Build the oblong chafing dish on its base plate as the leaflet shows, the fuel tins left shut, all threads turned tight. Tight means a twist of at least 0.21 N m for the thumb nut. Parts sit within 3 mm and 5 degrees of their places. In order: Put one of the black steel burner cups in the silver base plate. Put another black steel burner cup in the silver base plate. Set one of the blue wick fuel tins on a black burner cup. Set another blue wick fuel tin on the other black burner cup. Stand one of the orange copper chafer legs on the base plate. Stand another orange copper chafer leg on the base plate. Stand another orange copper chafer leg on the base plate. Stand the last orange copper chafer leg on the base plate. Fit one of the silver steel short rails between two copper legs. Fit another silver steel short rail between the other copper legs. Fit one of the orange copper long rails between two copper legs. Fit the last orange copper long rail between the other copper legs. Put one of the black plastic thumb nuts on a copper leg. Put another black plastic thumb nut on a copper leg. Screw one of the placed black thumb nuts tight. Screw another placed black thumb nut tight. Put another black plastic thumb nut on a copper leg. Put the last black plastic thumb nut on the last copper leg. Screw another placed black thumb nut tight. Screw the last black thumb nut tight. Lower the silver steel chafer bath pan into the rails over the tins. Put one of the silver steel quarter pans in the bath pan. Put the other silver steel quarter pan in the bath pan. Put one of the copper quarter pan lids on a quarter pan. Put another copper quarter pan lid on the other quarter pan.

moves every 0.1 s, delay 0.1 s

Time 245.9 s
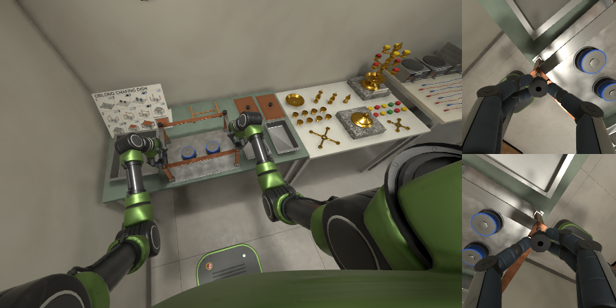C558 R507696389505600499580496440020t500481645i512518647m488518646e542649295 L412695360496600500549501587020t500520646i512483646m488483646e434649263

R500520497501500500500 L500520498
R500526497 L500527497501500499500
R501522498 L500523498
R501514499 L500515499
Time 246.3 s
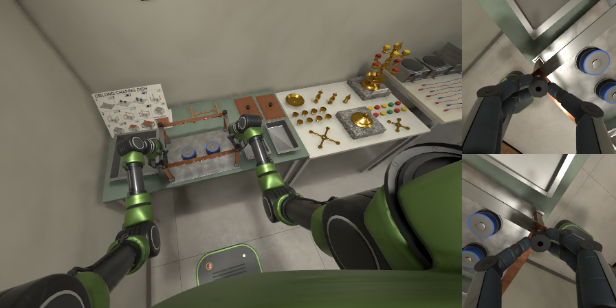C558 R507702389505600500580496440020t500481645i512518646m488518646e542649295 L412701360497600501549501587020t500520646i512483646m488483646e434649263

R501509499 L500509499
R500506499 L500506498
R500503499
hold
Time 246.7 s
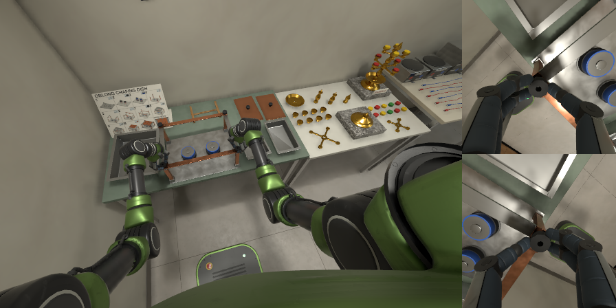C558 R507706389505600500580496440020t500481645i512518646m488518646e542649294 L412705360497600501549500587020t500520646i512483646m488483646e434649262

Lt500489496m500508497
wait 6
Rt500506498i500494498m500494498 Lt500495498i500505498m500504499
Rt500499500i500499500m500499500 Lt500500501i500501500m500501500
Rt500498500i500501500m500502500 Lt500501500i500498500m500498500
Rt500498500i500503500m500503500 Lt500502500i500497500m500497500
R500500499t500498500 L501500499t500503500i500496500m500496500
Lt500502500
Lm500499500
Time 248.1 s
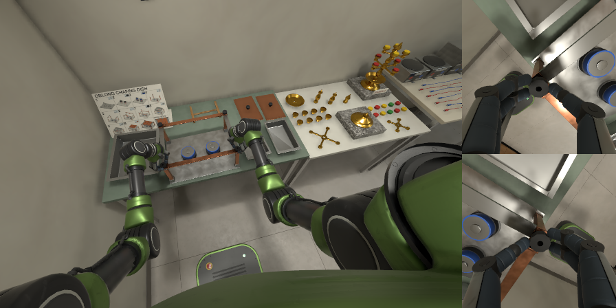C558 R507706389505600500580496440027t500477645i512521646m488521646e542649294 L412705360497600501549500587028t500524646i512479646m488478646e434649262

Rt500499500i500502500m500501500 Li500498500m500499500
R501494498t500499500m500502500 L501493499m500499500
R501484499 L500484499
R501480499t500499500 L500480499i500499500m500499501
R500484499
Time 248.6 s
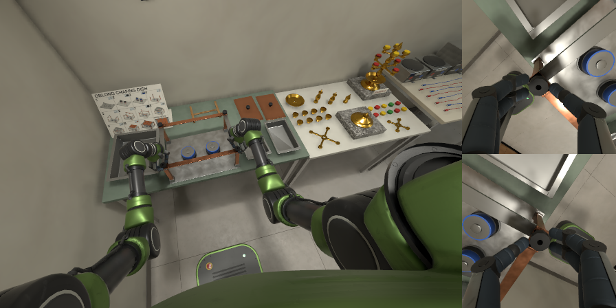C558 R507703388505600500580496440030t500476645i512523646m488523646e542649294 L412702360497600501549500587030t500524646i512477647m488478646e434649262

Lm500499500
hold
L501498499
hold
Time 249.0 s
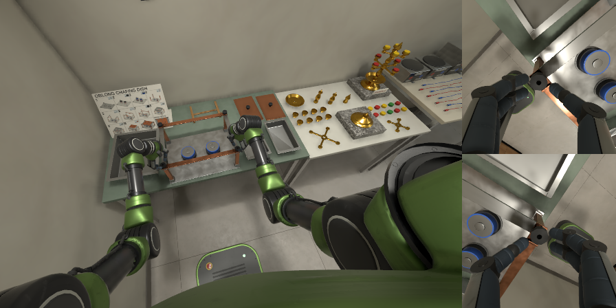C558 R507701388505600500580496440030t500476645i512523646m488523646e542649294 L412700360497600501549500587030t500524646i512477647m488477646e434649262

R501499499501500501500t500503500i500496500m500497500 Lt500495500i500504500m500504500
R501499500501500503500 L501499500499500499500t500494500i500505500
R500499500500497505500t500504500i500495500m500496500 L501500501498498497500i500505500m500504500
R500499500500479504500t500504500i500495500m500496500 L501500502499491497500t500494500i500505500m500504500
R500500499499459502500i500495500 L500500501499483498500t500494500i500505500m500504500
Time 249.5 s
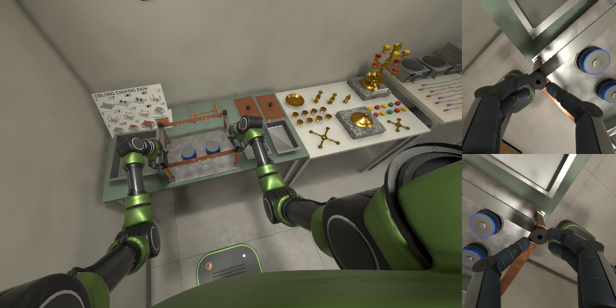C558 R507700389501600500584499445022t500480645i512518646m488519646e543649295 L412700361500600500546500589019t500518646i512482647m488481646e434649264

R500500498500443501500t500504500i500495500m500496500 L500500500500477499500t500494499i500505500m500504500
R500499498500436501500i500495500 L500499499500473500500t500495499i500505500m500504500
R500498498500433501500t500504500i500495500m500496500 L500499499500472500500t500497500i500505500m500504500
R500498498500432501500i500496500 L500499499500472501500m500504500
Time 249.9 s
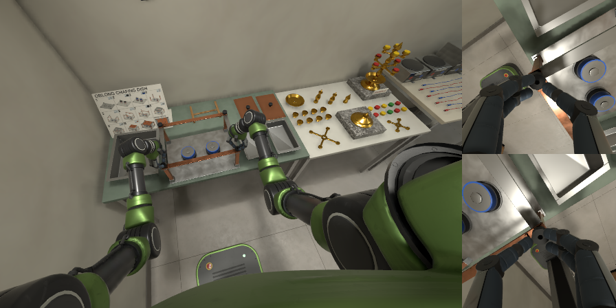C558 R507701388501600501600499508013t500484645i512513646m488516646e543644304 L412700361500600499520501598008t500512645i512488647m488486646e435650261

R500498498499432501500t500504501m500496501 L500499499500473501500m500504500
R499499498499435501500t500504501m500496501 L499500500501474501500t500497499i500503499m500502500
R499502497499453501500t500501500m500499500 L499504499501481500500t500500499i500501500m500502500
R499507497499477501500t500504498i500496499m500497499 L500508499501493500500t500501500
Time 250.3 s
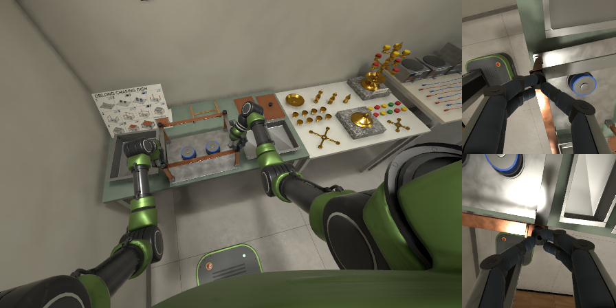C558 R507701388500600501574499567006t500488646i512510646m488512647e539636316 L412700361500600499494501600003t500510645i512490646m488489646e437650260

R500507498499512500500t500501500i500499500m500498500 L501508498500518500500
R500506499500541500500t500501500m500500501 L502505498500543500500
R500506499500562500500t500505498i500497499m500497499 L502504498499562500500
R500506499500573501500t500510496i500494498m500494498 L501504499500573499500t500499500i500498501m500499501
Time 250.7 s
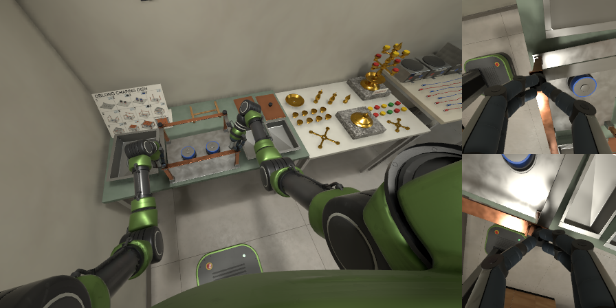C558 R507702389501600501587499549005t500487646i512509646m488511646e540639313 L412702361499600499525501597004t500512646i512491646m488491646e435650263

R500506499499579501500t500511495 L501504499500578499500m500498501
R500505500500581502500i500495498m500495498 L501503499501580498500t500498500m500498502
R500505500500580502500 L502503499501580498500
R500504500501578501500 L501503498500579498500i500497502
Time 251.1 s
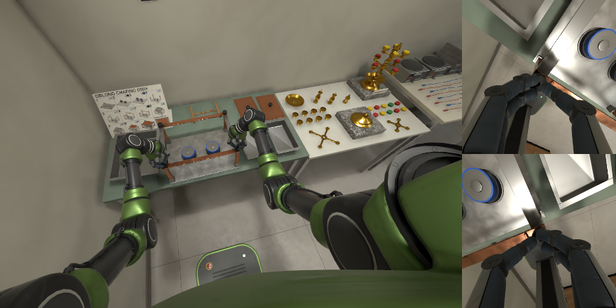C558 R507702390501600500597499476000t500489644i512503644m488509645e543647300 L412702361498600499584502554004t500512646i512491646m488491646e429644274

R501500500502561501500 L502500498500562498500m500497502
R502494500502537501500t500508497m500498500 L502495498
R502493499501501501500m500499500 L502494499500501498500t500498499
R502493498501468501500t500507497 L501494500500467499500t500498499
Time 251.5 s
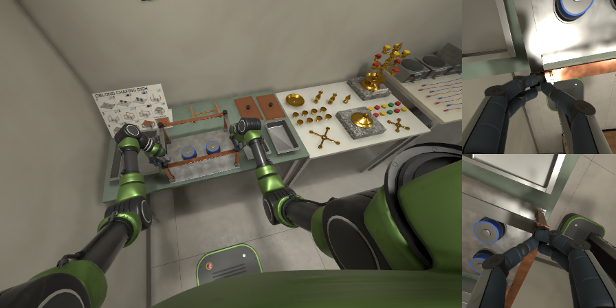C558 R507702389501600500567499426000t500493643i512503643m488504643e543650292 L413701360499600500600501497004t500511646i512489647m488490647e427639279

R502495496501443501500t500496502i500507503m500506503 L501495499500442500500m500499500
R500496497501429501500t500494503 L501496499500429500500t500501500i500501499m500501499
R499497498501423501500 L501498499501423500500
R498498499500421501500 L500499501501421500500
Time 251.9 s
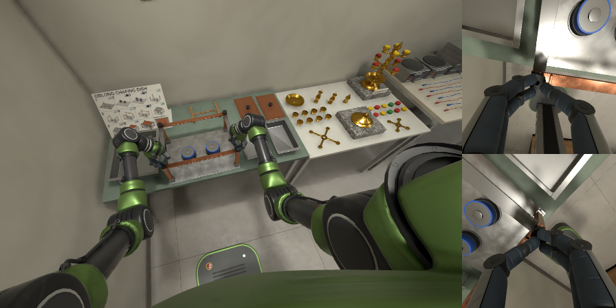C558 R507701388501600500599499486002t500490645i512509646m488509646e543646301 L412700360499600498578502562004t500511645i512489647m488490647e430646270

R499498500500421502500 L500499501502422500500
R500498499499422502500 L500499501502423500500
R500500498499436502500 L500501501503437500500
R500505497499459501500 L501505501503460500500
